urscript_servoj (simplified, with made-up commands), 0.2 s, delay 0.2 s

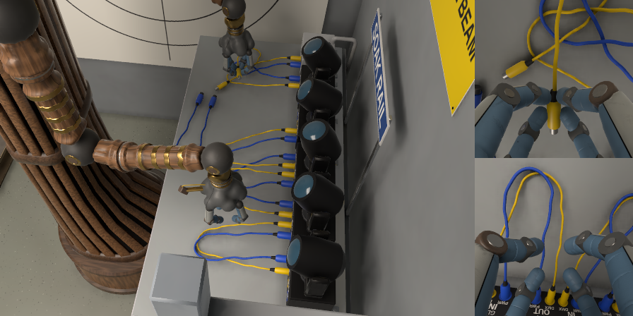R joints 52 0 -43 111 2 -106 -63, 544 -306 160, 8 1 -100, 57 82 6, 43, tips 0 -31 179, 32 0 179, 1 31 179, -31 0 179. L joints 84 53 -120 109 43 -76 -83, 503 341 114, 8 -2 -100, 54 84 2, 20, tips 0 17 177, 17 -1 177, 1 -22 177, -23 1 178. Torso joints 655. Base. Camera 632 -955 1391, -5 57 -82, 99 12 2
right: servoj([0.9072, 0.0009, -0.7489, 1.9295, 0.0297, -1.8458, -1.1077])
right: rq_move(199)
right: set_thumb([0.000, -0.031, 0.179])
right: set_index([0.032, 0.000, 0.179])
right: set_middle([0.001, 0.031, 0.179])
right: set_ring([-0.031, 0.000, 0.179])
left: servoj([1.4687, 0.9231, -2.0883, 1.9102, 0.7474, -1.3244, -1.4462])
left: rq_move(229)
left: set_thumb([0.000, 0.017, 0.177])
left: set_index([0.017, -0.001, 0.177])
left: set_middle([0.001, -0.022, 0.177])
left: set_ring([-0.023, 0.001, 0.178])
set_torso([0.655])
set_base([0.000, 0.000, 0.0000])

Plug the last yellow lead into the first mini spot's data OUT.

right: set_thumb([0.000, -0.031, 0.178])
right: set_index([0.032, 0.000, 0.178])
right: set_middle([0.000, 0.031, 0.179])
left: servoj([1.3845, 0.6912, -1.9091, 1.8252, 0.4739, -1.4804, -0.9130])
left: rq_move(248)
left: set_thumb([0.000, 0.010, 0.174])
left: set_index([0.005, 0.003, 0.170])
left: set_middle([-0.002, -0.012, 0.172])
left: set_ring([-0.012, -0.003, 0.173])
